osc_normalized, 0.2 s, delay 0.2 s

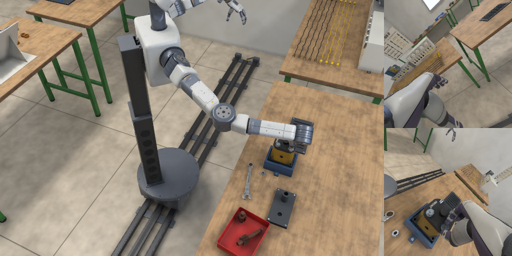R 477 -635 182, 0 -1 -100, 50 87 -1, 3, tips 15 33 124, 16 60 125, 7 44 66, -9 40 59, -21 40 53. L 646 425 216, 0 0 -100, -76 65 0, 96, tips 15 10 123, 21 -103 125, 4 -104 126, -13 -104 122, -29 -103 103. Base. Camera -216 -1457 1372, 19 66 -73, 95 -30 -3

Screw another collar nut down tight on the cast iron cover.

[-0.006, 0.004, 0.000, -0.001, -0.001, -0.521, 1.00, 0.000, 0.000, 0.000, 0.000, 0.000, 0.000, 0.000, 0.007, -0.009, 0.000, 0.000, 0.000, -0.003, 0.006, -0.005, 0.000, 0.000, 0.000, 0.000, 0.000, 0.000, -1.00, 0.000, 0.000, 0.000, 0.000, 0.000, 0.000, 0.000, 0.000, 0.000, 0.000, 0.000, 0.000, 0.000, 0.000, 0.000, 0.000, 0.000, 0.000]
